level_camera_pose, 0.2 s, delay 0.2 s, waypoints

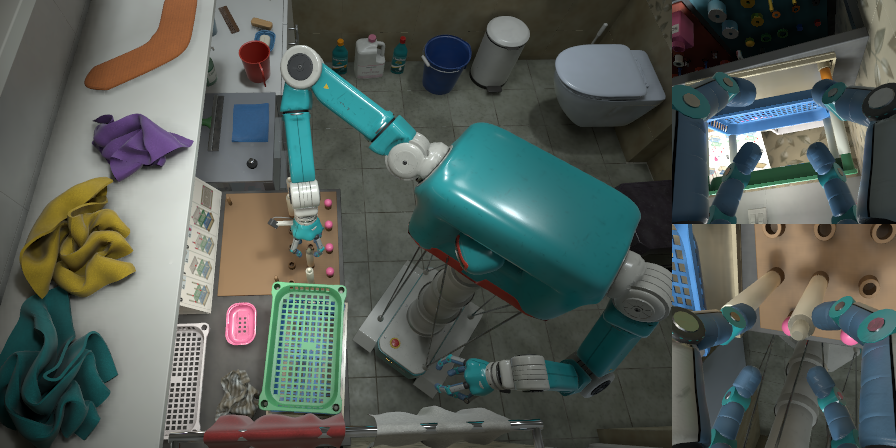R -63 1137 453, 0 96 -27, 67 19 71, 50, tips 0 -32 123, 32 0 124, 0 32 123, -32 0 124. L 287 1120 98, -65 76 1, 39 34 -85, 50, tips 0 32 123, 32 0 123, 0 -32 123, -32 0 123. Base. Camera 1316, 1 91 42, 100 -1 0
R484784363500596473567519571050t500500500i500500500m500500500r500500500 L572780275435576501539534415050t500500500i500500500m500500500r500500500 B500500500

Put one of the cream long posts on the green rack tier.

R484786364500596474567519571049t500502500i498500500m500498500r502500500 L572780275437577501540533414050m500499500r501500500 B501500500
